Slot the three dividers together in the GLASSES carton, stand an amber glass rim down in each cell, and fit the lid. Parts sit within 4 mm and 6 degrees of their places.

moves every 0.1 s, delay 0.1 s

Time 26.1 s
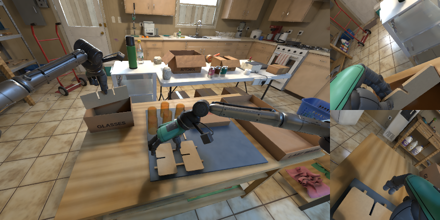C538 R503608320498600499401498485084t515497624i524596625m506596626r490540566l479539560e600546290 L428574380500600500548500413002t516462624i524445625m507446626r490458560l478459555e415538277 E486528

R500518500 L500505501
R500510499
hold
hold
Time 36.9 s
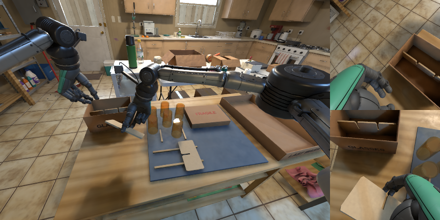C538 R464582329456569442504566575071t515504624i523590625m507590625r490543556l478541551e564529307 L430563347546588514589454499018t515470625i524437626m506437626r490459566l478461560e397535266 E486528

R488492502491518497500t502512500m499494500 L501493487497487494500e493489493
R488491503491518497500 L501492488497487494500e493489492
R488492502491518497500 L500492488497487494500e493488492
R488492501491518497500 L501493487497487495500e493489492
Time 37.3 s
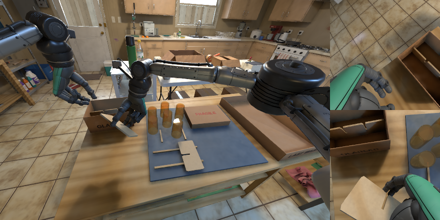C538 R458579331445564447525574563071t516504624i523590625m506590625r490543556l478541551e558527308 L430560342550585519583447517018t515470625i524437626m506437626r490459566l478461560e394531263 E486528

R488491502491518497500 L501493488498488495500e494489493
R487491502491518497500t499512500 L502494489498489495500e494489492
R487492502492518497500 L502495491498490495500e496489494
R489493501493516497500 L503501494498492496500e497495496
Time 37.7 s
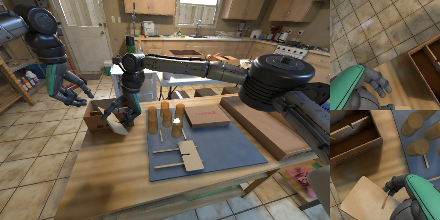C538 R453575332434560454542579544071t516504624i523590625m506590625r490543556l478541551e551525308 L431558338552582525575443532018t515470625i524437626m506437626r490459566l478461560e391527260 E486528

R491493501494514498500 L505504497499494498500
R493496501495510499500 L506507500499497499500
R495496501496507499500 L506506502
hold
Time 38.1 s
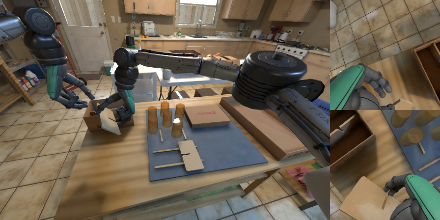C538 R449573333429558461550581530071t515504624i523590625m506590625r490543556l478541551e548524308 L433559337552581528571441538018t515470625i524437626m506437626r490459566l478461560e392527260 E486528

hold
hold
hold
hold
L504504499501500500500
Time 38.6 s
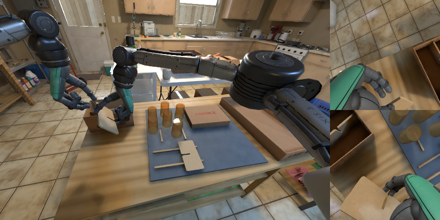C538 R449573332428558462551581528071t515504624i523590625m506590625r490543556l478541551e547524308 L433560337552581527571441538018t515470625i524437626m506437626r490459566l478461560e392527260 E486528

L508508500502500500500
R500499500 L509511501
L509511503
L508511503
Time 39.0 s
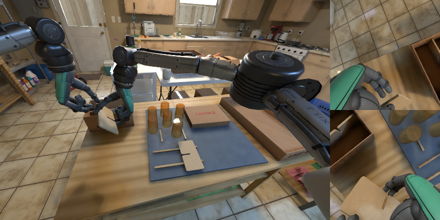C538 R449573332428558462551581528071t515504624i523590625m506590625r490543556l478541551e547524308 L436563337552580529571440537018t515470625i524437626m506437626r490459566l478461560e391528260 E486528

L506509503
R500500500500501500500 L503505502
hold
hold
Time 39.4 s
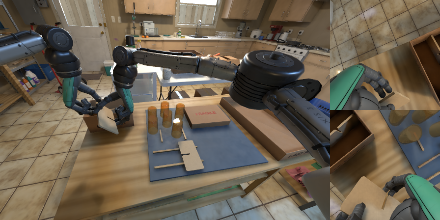C538 R449573333428558462552581527071t515504624i523590625m506590625r490543556l478541551e547524308 L438567338552580529571440537018t515470625i524437626m506437626r490459566l478461560e393530261 E486528

Lt500495500i500503500m500503500
Lt500493500i500505500m500506500
Lt500493500i500506500
Lt500493500i500506500m500506500
Rt499512500m501495500 Lt500494500i500506500m500506500
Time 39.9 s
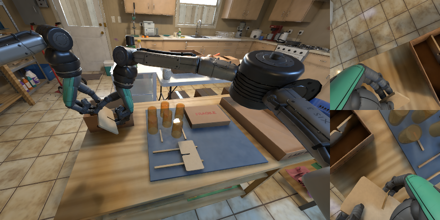C538 R449573333428558462552581527071t515504624i523590625m506590625r490543556l478541551e547524308 L438567338552580529571440537008t515464625i524441626m506442626r490459566l478461560e393530261 E486528

Lt500494500i500506500m500506500
Lt501494498i499502499m500502499
Lt501491497i499502499m500502498r500500498l501499498
Lr500500497
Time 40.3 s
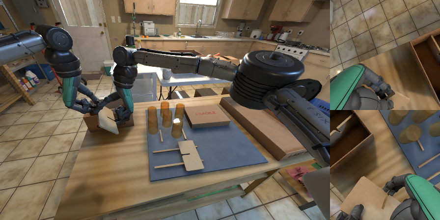C538 R449573333428558462552581527071t515504624i523590625m506590626r490543556l478541551e547524308 L438566338552580529571440537002t515462626i524445626m506445627r490459566l478461560e393530261 E486528

Li499503499m500503498l501500497
Lt501493498r500500497l500500498
hold
Lr500499498l500499498
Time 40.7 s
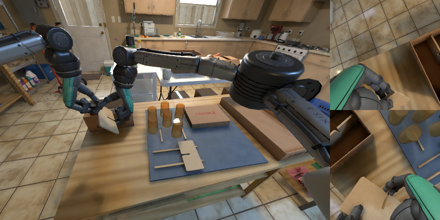C538 R449573333428558462552581527071t514504624i523590625m507590626r490543556l478541551e547524308 L438566338552580529571440537001t515461625i524444626m506444626r490460562l479461556e393530261 E486528

hold
Rt500506500i500497500m500497500
Rt499500500i500499500m500499500
Rt500499500i500501500m500501500
Rt500499500i500502500m500502500
Rt500498500i500503500m500503500
Rt500497500i500503500m500503500
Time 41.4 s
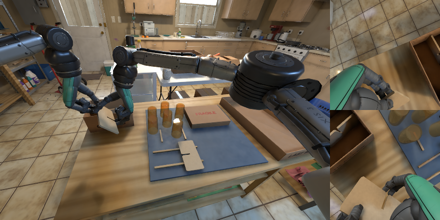C538 R449573333428558462552581527075t515502624i524592625m507592626r490543556l478541551e547524308 L438567338552580529571440537001t515461625i524444626m506444626r490459561l479460555e393530261 E486528

Rt500495500i500504500m500504500r500498504l500499503
Rm500502500
Rr500498507l501498506
Rr500500504l501499504
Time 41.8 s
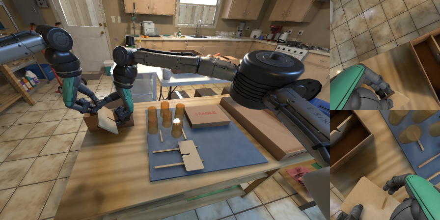C538 R449573333428558462552581527084t514497624i524596625m507596626r490541560l478540554e547524308 L438567338552580529571440537001t515461625i524444626m506444626r490459561l479460555e393530261 E486528

R503497501r500500504
R508493504l500500502
R514488507r500500502
R518485509r500500502l500500502
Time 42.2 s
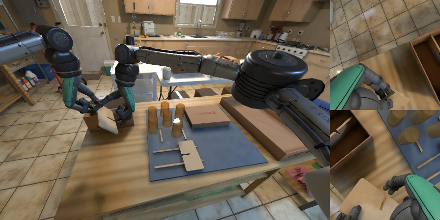C538 R451571334428558463552581527084t514497624i524596625m507596626r490541564l478539558e549524308 L438567338552580529571440537001t515461625i524444626m506444626r490459561l479460555e393530261 E486528

R518485509
R515488507r500499501
R509492504r500499501
hold
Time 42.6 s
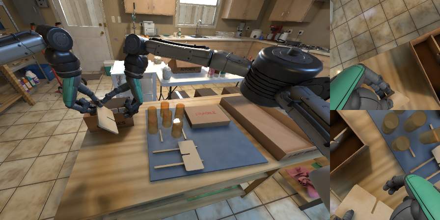C538 R457566337428558462551581527084t514497624i524596625m507596626r490540566l478539559e554522307 L438566338552580529571440537001t515461625i524444626m506444626r490459561l479460555e392530261 E486528

R501499500
hold
hold
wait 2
B503493495
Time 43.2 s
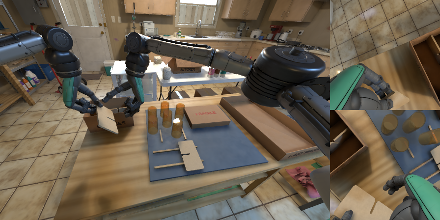C538 R458565337428558462552581527084t514497624i524596625m507596626r490540566l478539559e554522307 L438567338552580529571440537001t515461625i524444626m506444626r490459561l479460555e393530261 E486528

B509482486
L503500501500500501500 B515468474
R506501505 B520456465
B524446458
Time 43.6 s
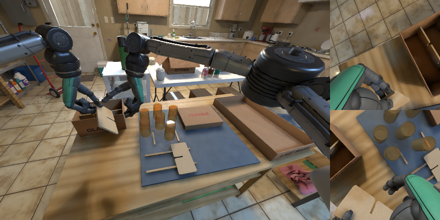C538 R458566337428559463552581527084t514497624i524596625m507596626r490540566l478539559e555522308 L439567339552580529571440537001t515461625i524444626m506444626r490459561l479460555e394530262 E486528

B526441455
B527440453
B525443455
B523448459
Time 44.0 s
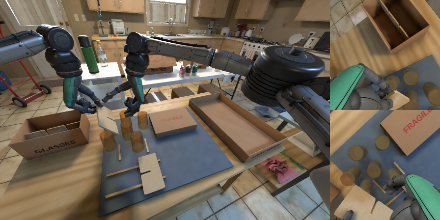C538 R458565337428558462551581527084t514497624i524596625m507596626r490540566l478539559e554522307 L438567338552581529572441537001t515461625i524444626m506444626r490459561l479460555e392530261 E486528

B519456465
B515468474
B509482485
hold
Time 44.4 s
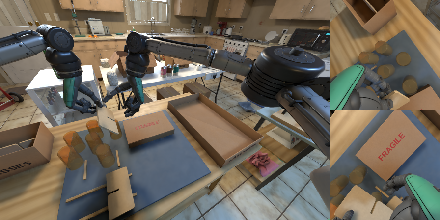C538 R457565337427558462551582527084t514497624i524596625m507596626r490540566l478539559e552522306 L438567338551581528572442538001t515461625i524444626m506444626r490459561l479460555e391529261 E486528

hold
hold
L500499499
hold
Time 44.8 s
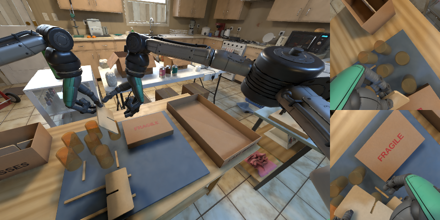C538 R458565337428558462552581527084t514497624i524596625m507596626r490540566l478539559e554522308 L438567339552580529571441537001t515461625i524444626m506444626r490459561l479460555e393530262 E486528

hold
hold
hold
hold
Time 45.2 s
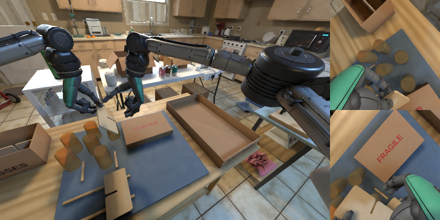C538 R458565337428558462552581527084t514497624i524596625m507596626r490540566l478539559e554522307 L438567338552581529571441537001t515461625i524444626m506444626r490459561l479460555e393530262 E486528

hold
E501501
E517506
E545516
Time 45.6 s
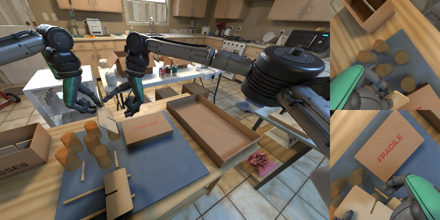C538 R459565338428558463552581527084t514497624i524596625m507596626r490540566l478539559e555522307 L439566339552581528572441537001t515461625i524444626m506444626r490459561l479460555e393530262 E487528

E580528
E605537
E611539
E596533
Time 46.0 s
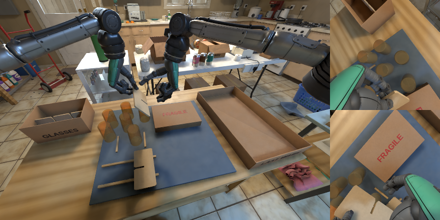C545 R499562345419558490558581507084t514497624i524596625m507596626r490540566l478539559e579519283 L482563353559581509580441510001t515461625i524444626m506444626r490459561l479460555e412527297 E507536

E563522
hold
hold
hold
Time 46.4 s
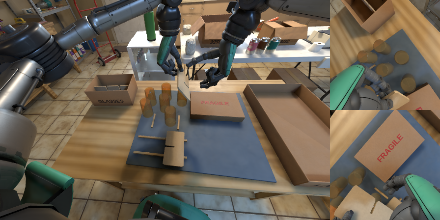C549 R524561343419558508558581495084t514497624i524596625m507596626r490540566l478539559e589517266 L509562355559581496580441492001t515461625i524444626m506444626r490459561l479460555e429525315 E520540

hold
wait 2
R499501498501497500500m500501499 L498500501
R498502497503494500500 L496500502500500501500t500494498r500500499
R497504495506490499500m500501500 L494500503500501502500
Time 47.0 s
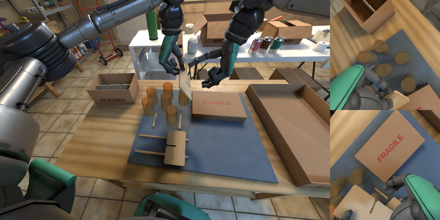C549 R525561343419558506558581497084t514497624i524596625m507596625r490540566l478539559e589518265 L509562355559581496580441492001t515461625i524444626m506444626r490459561l479460555e429525315 E520540

R496506493507486499500 L493499503501501502500
R495507491508483499500 L491500505501501502500
R494507490509482499500 L488500506501501503500
R494507490510482499500 L486500507500502503500
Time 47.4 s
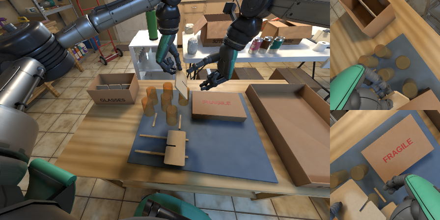C549 R523564339420559495558579520085t514497624i524596625m507597625r490540566l478539559e592520264 L505562357556583496582444490002t515461625i524444626m506444626r490459560l479460555e428525315 E520540

R494507491509482499500 L484500508501502504500
R494507491509482499500 L483501509501502504500
R494507491509482499500e506502495 L482501510501502505500
R494507490509482499500 L481501510501502505500
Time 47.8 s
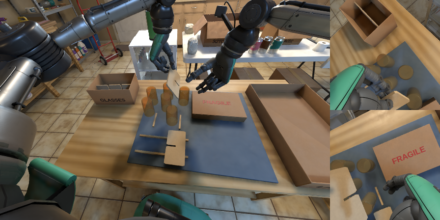C549 R520567335424562483551574544085t514497624i524596625m507597625r490540566l478539559e595522262 L498563361551586495585449487002t515461625i524444626m506444626r490459560l479460555e426525314 E520540

R494507490509482499500 L481500510501502505500
R494507490509482499500 L481501510501502505500
R494507491509482499500 L480501510501502505500
R493507490509482499500 L480501510501502505500
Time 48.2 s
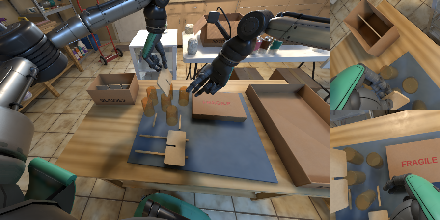C549 R518571331430566472538567564085t514497624i524596625m507597625r490540566l478539559e596524261 L490563365545589495588455484002t515461625i524444626m506444626r490459560l479460555e424524314 E520540

R493507490509482499500 L481500510501502504500
R493506490509482500500 L481500510502502504500
R494506490509482500500 L481500510502502505500
R494506490510482499500e504503497 L481501510501502505500e496495498
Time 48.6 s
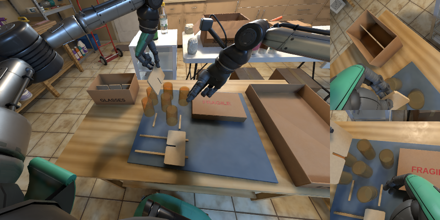C549 R516574327439571465520557580085t514497624i524596625m507597625r490540566l478539559e598527260 L482564369539592495590460481002t515461625i524444626m506444626r490459560l479460555e422524313 E520540

R493507490509482499500 L481501510501502505500
R493507490509482499500 L481501511501503505500
R493507490509483499500 L481500511501503505500
R494506489510483499500 L481500510501502505500
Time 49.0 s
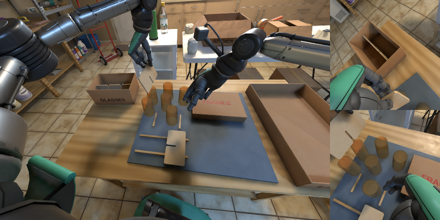C549 R513577322450577460500546589085t514497624i524596625m507597625r490540566l478539559e599529259 L474564373533594495591467477002t515461625i524444626m506444626r490459560l479460555e420523312 E520540

R494507489509482499500 L480501510502502505500
R493507489509482499500 L480501510501502505500
R493507490509482499500 L481501510501502505500
R493507489509482499500e502503498 L482501510501502505500
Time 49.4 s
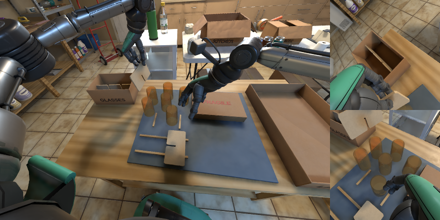C549 R511580318462583460478534591085t514497624i524596625m507597625r490540566l478539559e600532258 L466565378526596495593473474002t515461625i524444626m506444626r490459560l479460555e419523312 E520540

R494507489509482499500 L481501510502502505500
R493506489509482499500 L480500510502502505500
R493507489509482499500 L480501510501502504500
R493507489509482500500 L481501510501502504500
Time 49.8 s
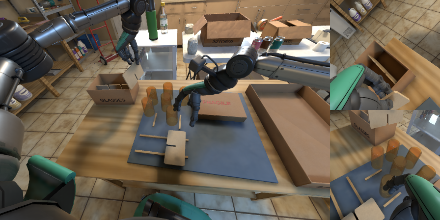C549 R509582314472588462458524587085t514497624i524596625m507597625r490540566l478539559e600533258 L459565382521598497593479471002t515461625i524444626m506444626r490459560l479460555e418523312 E520540

R493507488509482500500 L481501510501502505500
R494507489509482499500 L481501510501503505500
R494507488509482499500 L481501510501503505500e498497499
R494507489509482499500 L481501510501502505500
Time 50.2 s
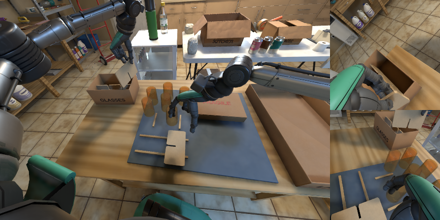C549 R507586310482593468437515576085t514497624i524596625m507597625r490540566l478539559e600536258 L451566386515599497593485467002t515461625i524444626m506444626r490459560l479460555e417523311 E520540

R494507489509482499500e500503500 L481500509502502505500
R494508489509482499500e500502500 L482500509502502505500
R494508489509482499500 L483501509501502504500
R494508489509482499500 L484501509501502504500
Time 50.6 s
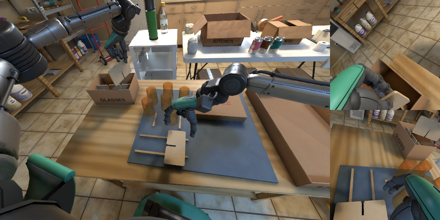C549 R505589306492597478418506557085t514497624i524596625m507597625r490540566l478539559e600538258 L442566390507600498593493464002t515461625i524444626m506444626r490459560l479460555e416523311 E520540

R494508489509482499500 L485501508501501504500
R495509490509482499500 L487501506501501504500
R495510490509482499500 L489502505501501503500
R496512491509483500500 L491504505501501502500
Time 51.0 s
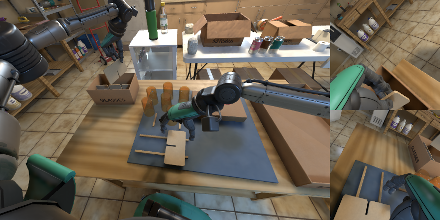C549 R503593302498599489406502535085t514497624i524596625m507597625r490540566l478539559e599541258 L437567393502600499593498462002t515461625i524444626m506444626r490459560l479460555e415523310 E520540

R497514493509484500500 L493505504501501501500
R498520495507487499500 L496506502500501501500
R499524497505490499500e497508501 L498506500
R499524498 L500505500
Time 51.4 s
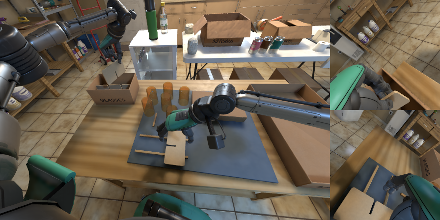C549 R502601300500600499401500517085t514497624i524596625m507597625r490540566l478539559e599545258 L435570394501600500592499461002t515461625i524444626m506444626r490459560l479460555e415524310 E520540

R500518500 L501504500
R500510500500500500500
hold
hold
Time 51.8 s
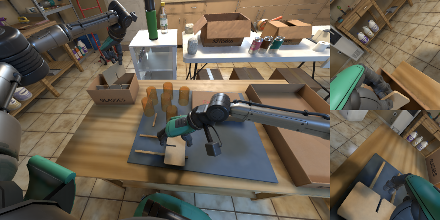C549 R502606300500600499401500515085t514497624i524596625m507597625r490540566l478539559e598547258 L435571394501600500592499461002t515461625i524444626m506444626r490459560l479460555e415525311 E520540

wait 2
L500504499502500501500
L501509499503500501500
L500515500502499501500
L499516500501498500500
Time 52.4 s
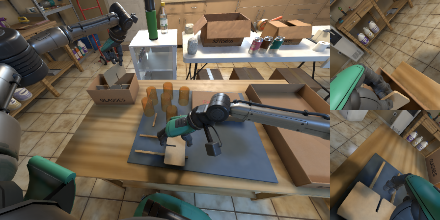C549 R502606300500600499401500515085t514497624i524596625m507597625r490540566l478539559e598547258 L435573394500600502592501461002t515461625i524444626m506444626r490459560l479460555e414526310 E520540

L497513501500494500500
L496506501500489500500
L495503501500485500500
L494503500500484500500e516498506
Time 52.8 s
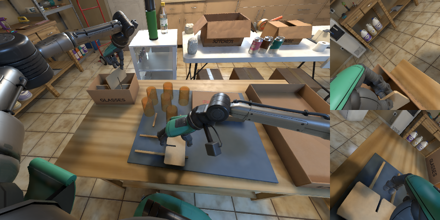C549 R502606300500600499401500515085t514497624i524596625m507597625r490540566l478539559e598547258 L434578395500600502595501469002t515461625i524444626m506444626r490459560l479460555e416528311 E520540

L494502501500485500500e516498505
L495500501500487500500
L497502500500490500500
L498501500500494501500t502493498
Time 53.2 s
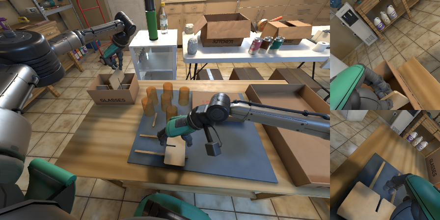C549 R502606300500600499401500515085t514497624i524596625m507597625r490540566l478539559e598547258 L432579395499600502600501491002t515461625i524444626m506444626r490459560l479460555e423528314 E520540

L499500500500497501500
hold
L500499500
hold
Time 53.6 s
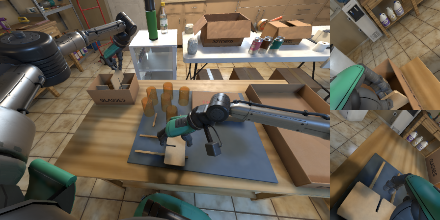C549 R502606300500600499401500515085t514497624i524596625m507597625r490540566l478539559e598547258 L431579395498600502600502495002t515461625i524444626m506444626r490459560l479460555e425528314 E520540

hold
hold
hold
hold
